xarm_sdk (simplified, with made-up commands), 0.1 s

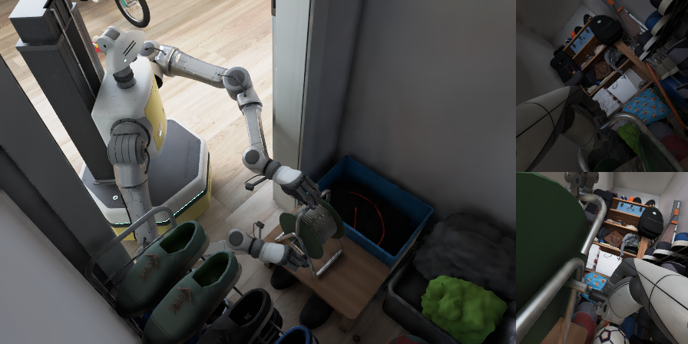R 636 -551 335, 79 -26 -55, 42 -42 80, 0, tips 17 39 133, 18 54 135, 7 49 66, -11 46 61. L 659 -422 500, 64 -46 -61, -43 44 -79, 7, tips 17 -42 132, 25 -64 136, 7 -66 137, -11 -65 131. Camera 507 -1106 1541, -1 62 -79, 100 -3 -3
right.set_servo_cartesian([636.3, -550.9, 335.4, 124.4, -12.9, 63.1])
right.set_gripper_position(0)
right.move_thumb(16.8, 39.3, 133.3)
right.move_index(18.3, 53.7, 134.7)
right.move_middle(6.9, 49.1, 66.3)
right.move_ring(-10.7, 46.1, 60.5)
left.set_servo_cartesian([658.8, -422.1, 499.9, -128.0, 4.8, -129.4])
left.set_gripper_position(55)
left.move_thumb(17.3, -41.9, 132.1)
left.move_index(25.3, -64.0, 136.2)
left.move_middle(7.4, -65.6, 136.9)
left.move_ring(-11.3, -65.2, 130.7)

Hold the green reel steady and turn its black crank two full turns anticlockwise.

right.set_servo_cartesian([632.2, -545.2, 366.6, 121.3, -11.6, 64.3])
right.move_thumb(17.2, 49.4, 130.9)
right.move_index(19.3, 48.4, 132.6)
right.move_middle(6.8, 48.9, 67.5)
right.move_ring(-10.7, 46.1, 60.4)
left.set_servo_cartesian([657.7, -424.3, 492.3, -128.6, 4.2, -129.7])
left.set_gripper_position(0)
left.move_thumb(21.2, -75.2, 114.4)
left.move_index(21.1, -39.0, 124.8)
left.move_middle(5.8, -47.5, 128.6)
left.move_ring(-11.2, -60.9, 129.7)
